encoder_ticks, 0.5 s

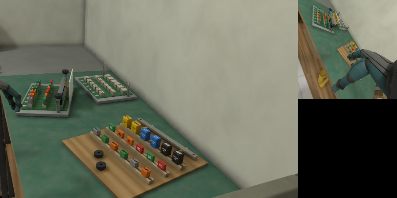R joints -38 -38 -52 133 -31 38 1, 377 -108 204, 0 0 -100, 100 0 0, 81, tips 13 -10 103, 20 89 104, 5 90 105. Torso joints 503. Base. Camera 47 -834 590, 73 56 -39, 65 -76 11
1621,1620,1458,3560,1699,2477,2062,81,13,-10,103,20,89,104,5,90,105,503,0,0,2048

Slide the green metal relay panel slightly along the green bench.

1386,1832,1299,3442,1824,2413,2064,50,13,9,105,20,66,105,5,70,105,503,0,0,2048
